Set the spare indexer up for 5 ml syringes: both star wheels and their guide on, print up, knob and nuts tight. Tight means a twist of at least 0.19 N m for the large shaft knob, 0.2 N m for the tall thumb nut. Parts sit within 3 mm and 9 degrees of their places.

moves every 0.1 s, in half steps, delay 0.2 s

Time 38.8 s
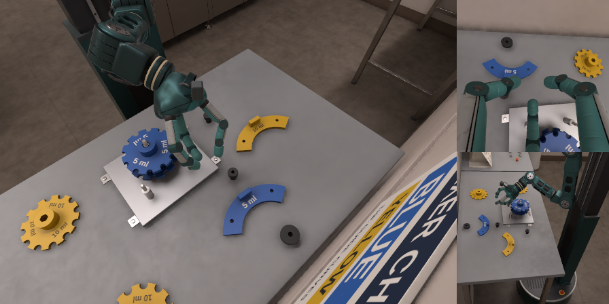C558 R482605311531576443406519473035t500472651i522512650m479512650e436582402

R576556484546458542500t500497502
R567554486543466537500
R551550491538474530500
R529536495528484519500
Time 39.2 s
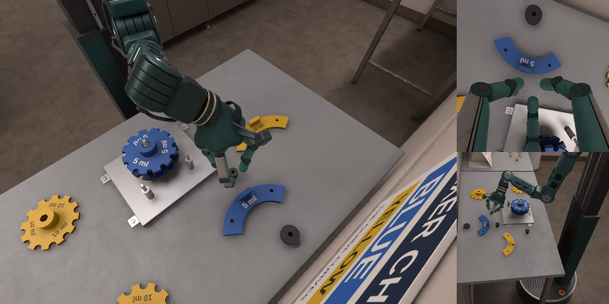C558 R496618309515596477413502451031t500474652i520512652m480512652e446579372

R512520500516492511500
R502508502507496505500
R500502500502498502500
R500500500
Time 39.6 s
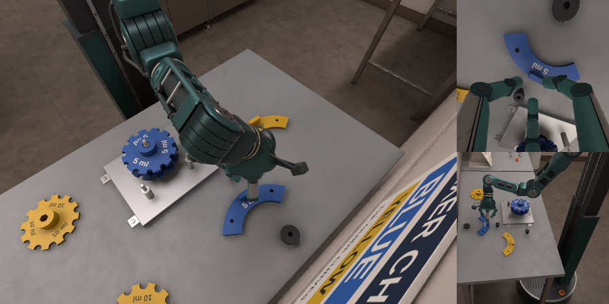C558 R503626308502600498420500441035t500473653i522513653m477513653e457572356

hold
R500502500
R500510500
R500520500
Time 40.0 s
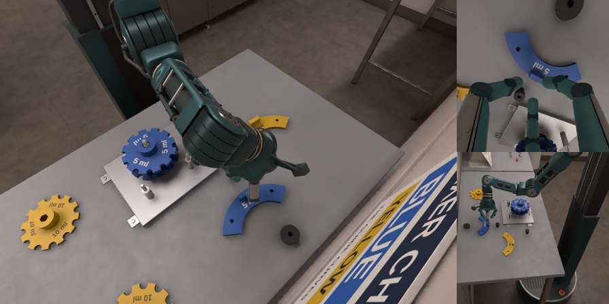C558 R503626308500600500420500439036t500473653i522513653m477513653e458571355

R500532498
R502542498
R502548500
R502548500t500503500i497498500m503498500
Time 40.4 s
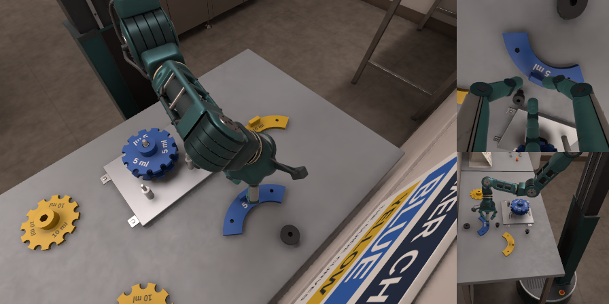C558 R504630308500600500420500440036t500473653i522513653m477513653e458571355

R500532500t500509500i492496500m508495500
Rt500512500i489494500m511493500
Rt500510500i492495500m508495500
Rt500509496i488493494m512493494
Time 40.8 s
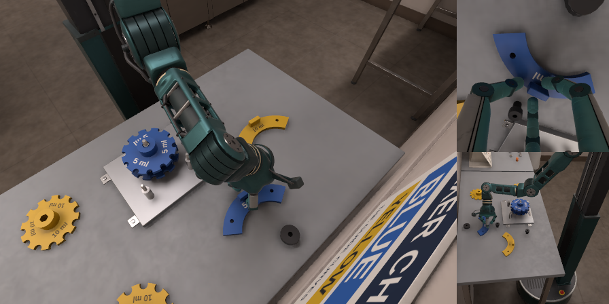C558 R504639308500600500420500439029t500477653i520511653m480511653e458570354

Rt500517490i477487484m523486484
R500498500t500524484i469482475m531482474
R500486500t500524485i469482474m532482474
R500470500500502498500t500526483i466480470m534480470
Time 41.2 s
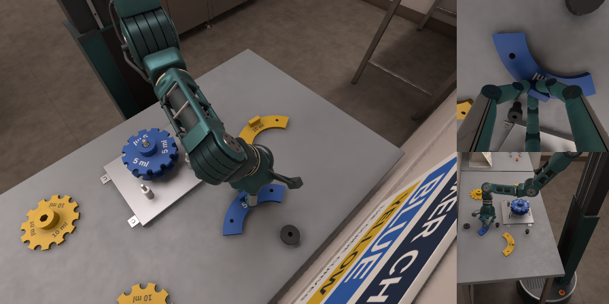C558 R504639308500600500420500440011t500487651i512507652m488507652e458570354

R500444500493502493500t500526483i465480469m535480469
R498422502481500485500
R493410505469500475500
R491406506458496469500
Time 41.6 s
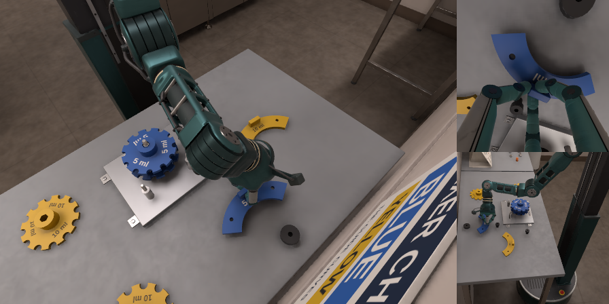C558 R504633307502600498420500440009t500488650i511507651m488507651e457572356

R487408506446482469500
R485412507436466473500
R483418507430454484500
R480424504426446497500
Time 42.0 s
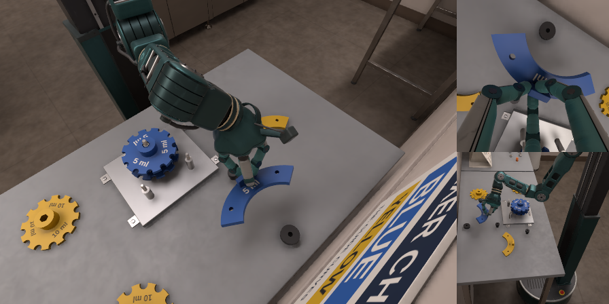C558 R503614308522593470423498436009t500488650i511507651m489507651e448579370

R478446504427446511500
R474470503431450523500
R470488503442452537500
R468496502450456548500
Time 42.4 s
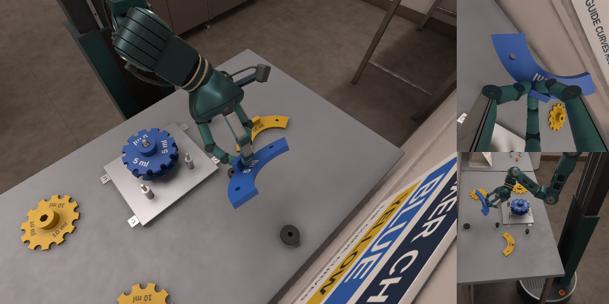C558 R499598308543568441449464422009t500488650i511507651m488507651e442582383

R466498502457460555500
R464500503462460558500
R462500501464462560500
R462500501466462559500
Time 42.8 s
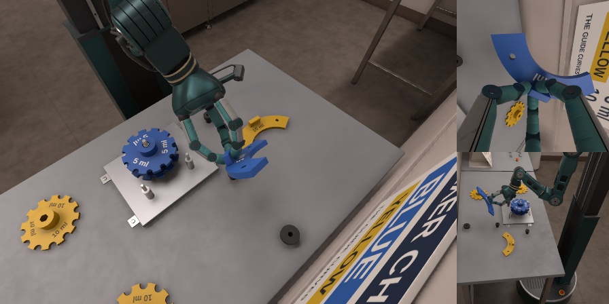C558 R492596308545557432491426433009t500488650i511507651m489507651e440582388

R462500503467462561500
R462500503467462561500t500525483i465481468m535481468
R460500503467464561500
R460500503469464563500
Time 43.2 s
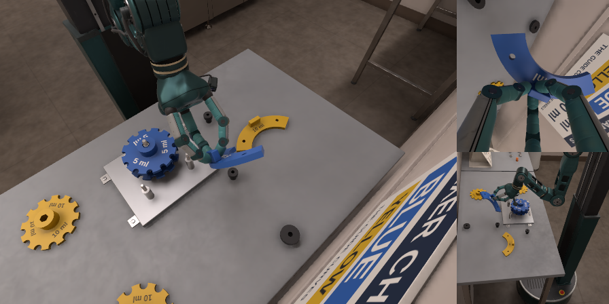C558 R484596308541558429541419458009t500488650i511507651m489507651e439582390

R460498501469464563500i465481468m535481468
R462498501471464562500i465481468m535481468
R462500503473464564500i465481468m535481468
R462500503475464564500i465481468m535481468
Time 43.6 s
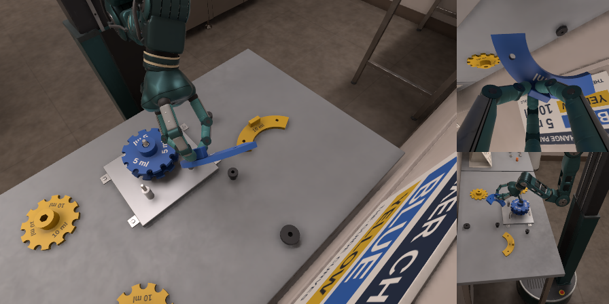C558 R476596309534558426580441491008t500488650i511507651m489507651e434582397

R464500503479462565500i465481468m535481468
R468500502486460566500i465481468m536481468
R471498499500458565500i465481468m536481468
R475502498516460562500i464481468m536481469
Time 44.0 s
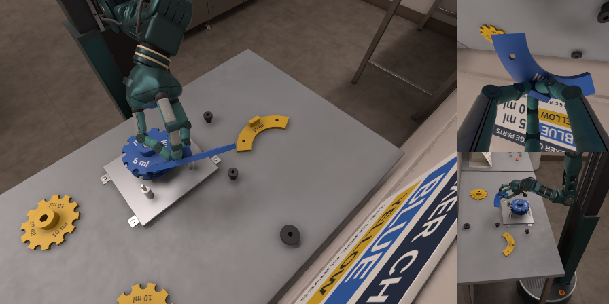C558 R468596309528559424596484523008t500488650i511507651m489507651e427581404

R481512497532464553500i464481468m536481469
R485528495545470545500i464481468m536481469
R489546494559482534500i464481468m536481469
R491560494566494524500i464481468m536481469
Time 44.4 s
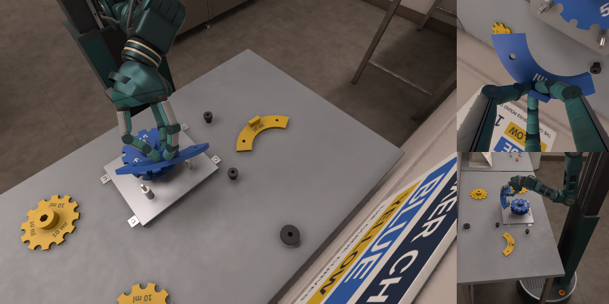C558 R462598309519576438584520551008t500488650i511507651m489507651e429581403

R495566495564500519500i464481468m536481469
R497562496555502514500i464481468m536481469
R498546498541502511500i464481468m536481469
R498528498528500507500t500524484i464481468m536481469
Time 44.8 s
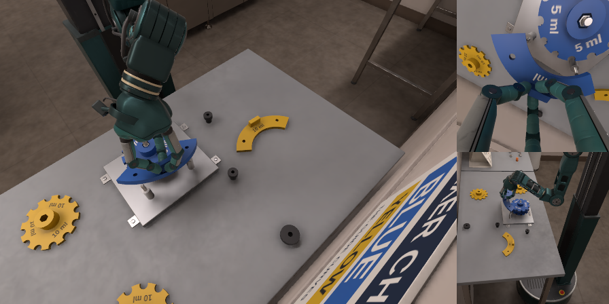C558 R460610309506597478576510565008t500488650i511507651m489507651e441582387

R498512500i464481468m536481469
R500502500504500501500i464481468m536482469
Ri464481468m536482469
Ri464481468m536482469
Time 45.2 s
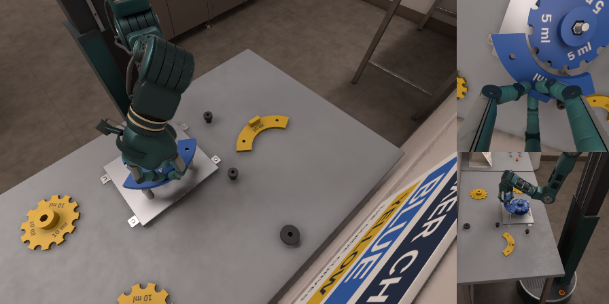C558 R459617309500600500576500566008t500488650i511507651m489507651e445581377

Ri464482468m536482469
R500502498502500500500i464482468m536482469
R497506496504500499500i464482468m536482469
R495510497504500497500i464482468m536482469
R495512497504500497500i464482467m536482468
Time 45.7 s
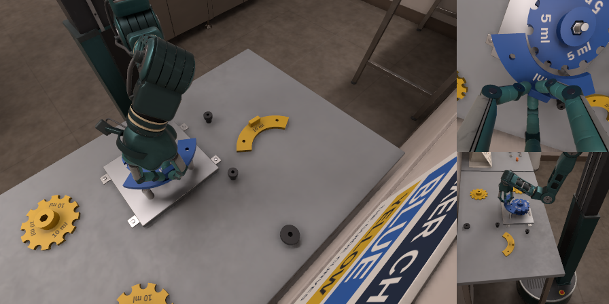C558 R459617309500600500576500565008t500488650i511507651m489507651e445580377

R498514498i464482467m536482468
R500514498i464482467m536482468
R500516500i464482467m536482468
R500518500i464482467m536482468
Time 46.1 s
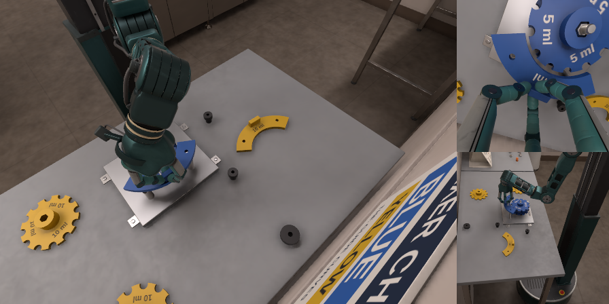C558 R459620309501600503576497565008t500488650i511507651m489507651e445580376

R500518500i464482467m536482468
R500518500i464482467m536482468
R500518500i464482467m536482468
R500516502i464482467m536482468
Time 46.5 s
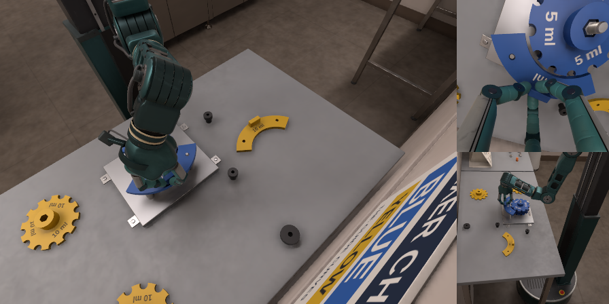C558 R459624309501600503576497565008t500488650i511507651m489507651e444580377

R500510502i464482467m536482468
Ri464482467m536482468
Ri464482468m536482468
Ri464482468m536482468
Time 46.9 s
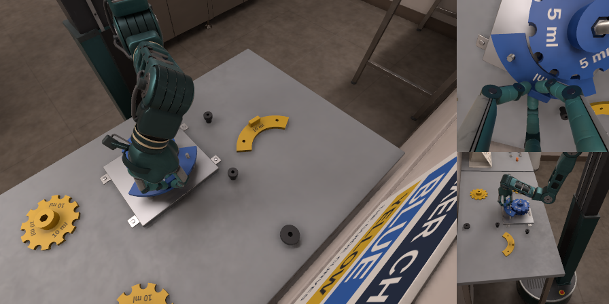C558 R459627309501600503576497565008t500488650i511506651m489507651e444581377

Rt500519489i471486478m529486478
Rt500507497i489495494m511495494
R500500500t500499500i500500501m500500501
Rt500499500i501500500m499500500
Rt500498499i501501499m499500499
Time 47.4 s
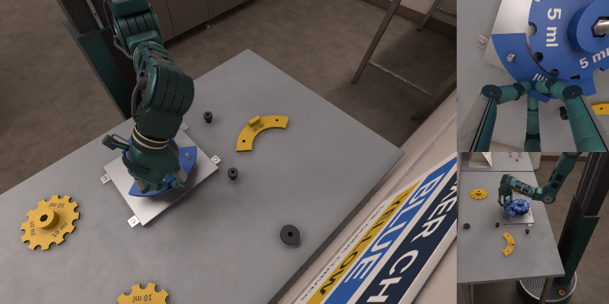C558 R459627309501600503576497565010t500488651i512507651m488507652e444581377

Rt500498499i501501499m499500499
Rt500494500i505503500m495503499
Rt500490502i510506501m491505500
Ri508505501
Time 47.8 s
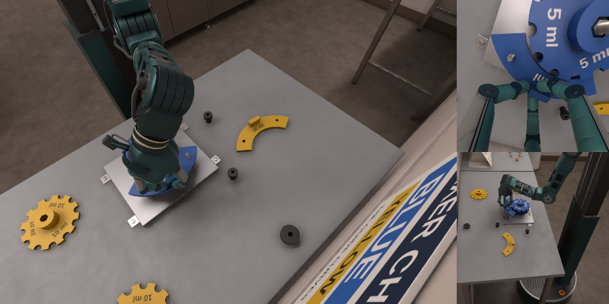C558 R459627309501600503576497565015t500485650i514508651m486508652e444581377

Rt500494501
hold
hold
R500498500t500496500i503502500m497501500
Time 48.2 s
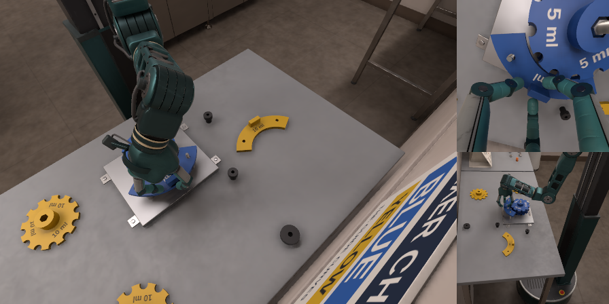C558 R459627309501600503576497565034t500475652i522513652m478513652e444581377

R500488500500498500500t500491500i508505500m493504500
R500474500t500491500m493504500
R500450500496498499500
R502430500491496498500
